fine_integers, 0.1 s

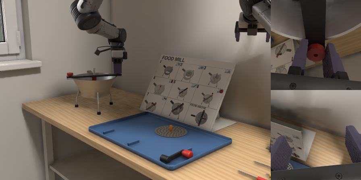R 385 -132 377, 72 -1 -70, -1 -100 0, 94. L 517 493 188, 0 0 -100, 91 41 0, 28. Base. Camera -881 -168 447, 90 37 -23, 37 -93 0
38516,-13167,37679,28881,-95,12236,9400,51718,49262,18847,17087,26315,-35,2849,0,0,0

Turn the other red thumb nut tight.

38514,-13187,37668,28880,-95,12236,9400,51718,49264,18848,22668,21702,-48,1636,1,-2,1
